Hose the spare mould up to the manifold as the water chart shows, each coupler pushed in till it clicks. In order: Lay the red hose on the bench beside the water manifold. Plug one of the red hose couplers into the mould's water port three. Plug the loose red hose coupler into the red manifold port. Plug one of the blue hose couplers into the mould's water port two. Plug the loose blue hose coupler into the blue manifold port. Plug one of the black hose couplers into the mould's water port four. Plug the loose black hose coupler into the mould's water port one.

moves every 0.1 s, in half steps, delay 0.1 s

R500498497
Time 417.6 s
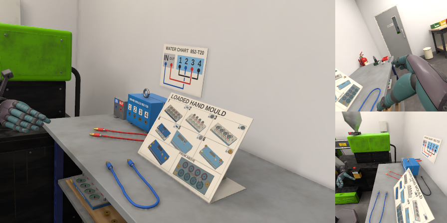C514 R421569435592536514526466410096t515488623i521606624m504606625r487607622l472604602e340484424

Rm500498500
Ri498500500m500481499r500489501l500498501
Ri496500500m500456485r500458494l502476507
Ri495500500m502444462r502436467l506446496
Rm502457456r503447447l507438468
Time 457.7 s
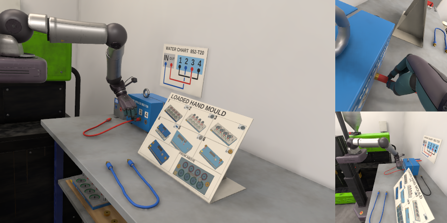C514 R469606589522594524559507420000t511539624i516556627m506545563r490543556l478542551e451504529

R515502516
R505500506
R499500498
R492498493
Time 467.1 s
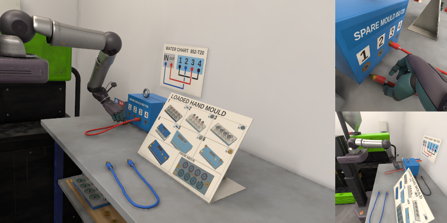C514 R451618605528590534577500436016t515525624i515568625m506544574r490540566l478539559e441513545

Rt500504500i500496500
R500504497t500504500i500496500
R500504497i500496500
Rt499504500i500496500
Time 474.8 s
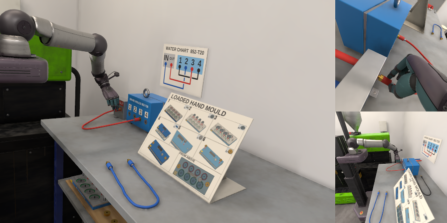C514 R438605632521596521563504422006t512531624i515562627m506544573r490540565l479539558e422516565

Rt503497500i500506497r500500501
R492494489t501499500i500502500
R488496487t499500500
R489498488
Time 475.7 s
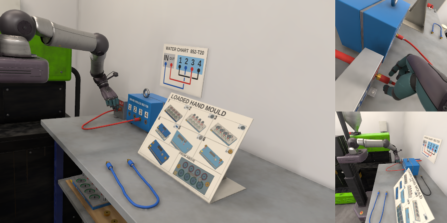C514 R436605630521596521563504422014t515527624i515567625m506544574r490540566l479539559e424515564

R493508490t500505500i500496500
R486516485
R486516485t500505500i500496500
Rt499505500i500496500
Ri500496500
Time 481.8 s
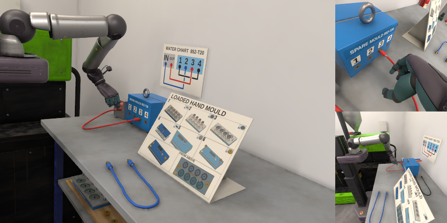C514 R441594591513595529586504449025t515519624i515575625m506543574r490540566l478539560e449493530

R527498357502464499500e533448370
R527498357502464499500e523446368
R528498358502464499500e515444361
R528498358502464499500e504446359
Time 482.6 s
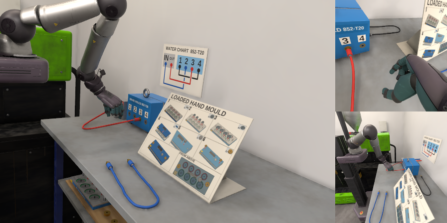C514 R451594546502594535599503485025t515519624i515575625m506543574r490540566l478539560e452476485

R527498360502464499500e441454342
R527498360502464499500e427460340
R527498360502464499500e411468339
R527498360502464499500
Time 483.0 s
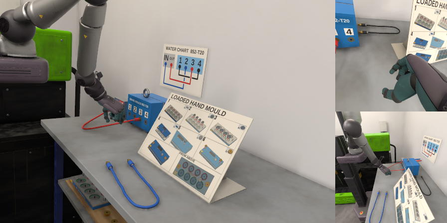C514 R456593522495593536600503508025t515519624i515575625m506543574r490540566l478539560e442470460

R527498360502464499500
R526498358502464499500
R526500358502464499500
R527500360502464499500
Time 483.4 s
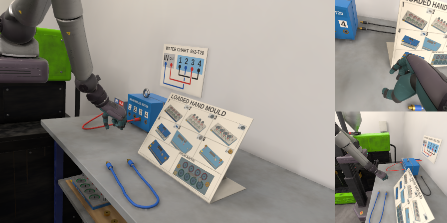C514 R460593503489593536597502525025t515519624i515575625m506543574r490540566l478539560e422471434

R524504372499470498500
R520508387499476498500e351612395
R516510405499482498500e409570446
R516520415502482499500e456542475
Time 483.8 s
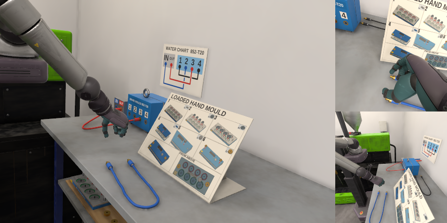C514 R464595484484593533592502539025t515519624i515575625m506543574r490540566l478539560e397488414

R521536412502484499500e483536488
R521554409502486499500e496546491
R519566416502490499500e498556491
R512560436e504550495
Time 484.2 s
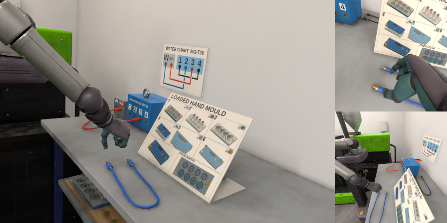C514 R467602470482593533589501546025t515519624i515575625m506543574r490540566l478539560e394494412

R505540464e499534496
R501520484e502516499
hold
hold
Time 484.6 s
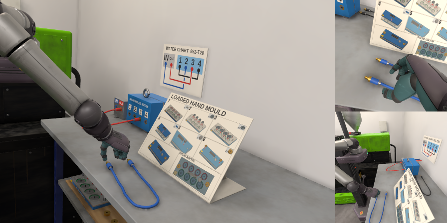C514 R468607465482593533588501547025t515519624i515575625m506543574r490540566l478539560e395499411

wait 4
R499500506
hold
R499500506
hold
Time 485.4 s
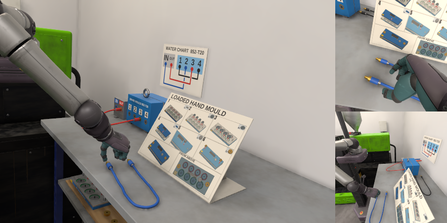C514 R468607465482593533588501547025t515519624i515575625m506543574r490540566l478539560e395499411

hold
R495516514499498498500t500504500i500495500
R490534523
R486550528t500504500i500495500
R488556524499498498500t500504500i500495500
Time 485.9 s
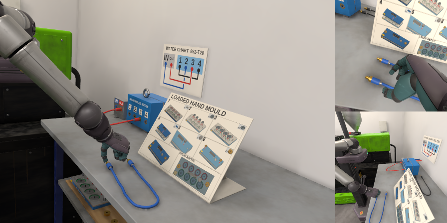C514 R467610467482593533588500548020t515522624i515571625m506543574r490540566l478539560e396502411

R490554517t500504500i500495500
R496546511t500504500i500495500
R498530507t500504500i500495500
Rt500504500i500495500
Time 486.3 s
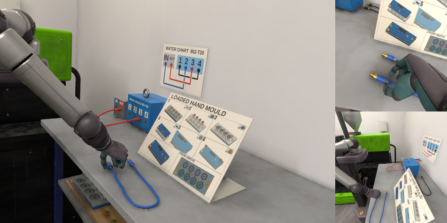C514 R466618470482593532587500549014t515526624i516566626m506543574r490540566l478539560e397509412

Rt500504500i500495500
R498504501t499505500i500494500
Ri500494500
Rt499506500i500494500
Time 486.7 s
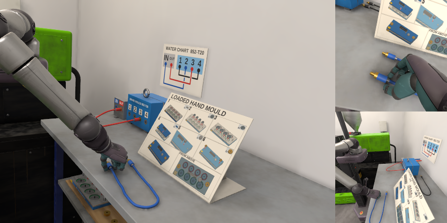C514 R466619470482593532587500549009t516528625i516560626m506544574r490540566l478539560e397509412

Rt499507500i501494500
Rt499507499i501493499
Rt499509499
Ri500498500
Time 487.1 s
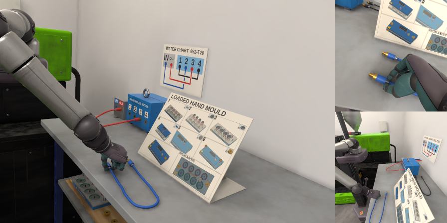C514 R466619470482593532587501549003t516530625i516553626m506544574r490540566l478539560e397508412

Rt500514496i502489496m501500499r500500499l501500499
Rt501525491i504478490m501500497r500500497l501500497
Rt502533486i506469484e510494503
R498502504m500500497r500500497
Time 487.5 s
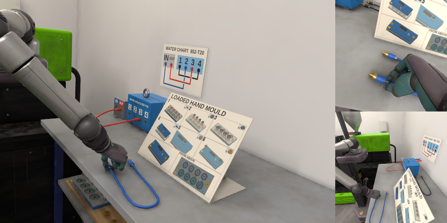C514 R466619470482593532587500549000t517533625i517553626m507544573r490540564l479539558e398508412

R493486518504502502500m500500497r500500497l501500497
R483466538508506504500m500500497
R472450569511510504500t502530488i506472486m500500497r500500497
R461446594511514504500t501522492i504480491m500500497r500500497l500500498
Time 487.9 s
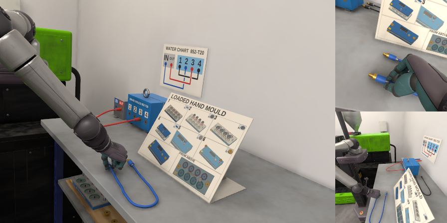C514 R465617473481592534588501547000t516533625i517552626m507544569r490540561l479539555e398504412

R455458619508518504500t500517495i503485494m500500497l500500498
R453468630507520502500m500500497r500501497l500500498
R457478640504524502500t500518494i503483493m500500497l500501498
R467482642503528500500t500521493i502480492
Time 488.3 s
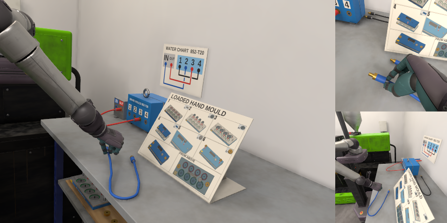C514 R458610491483590540592500538001t517533625i518553626m507544565r491541558l479539553e401502413

R481484644503536500500t500524491i502477490m500501498r499501499
R494484642503542500500l500501499e581562541
R507486635503548500500t500518494i503485494r499501499e586580551
R515488626503550500500t500521493i503482493r500501499e584598562
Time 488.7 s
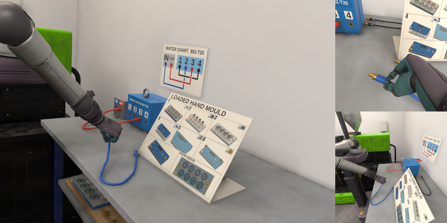C514 R456607514491589544598500519001t516532625i517552626m507545563r490542557l479541551e414509419

R521490614501550502500t500524492i503479491r500502499l500501500e580604570
R524490605500550500500t500527490i501476489
R525490589500552500500t499522493i501482493l500501500
R523490578500552500500t500520494i503484494
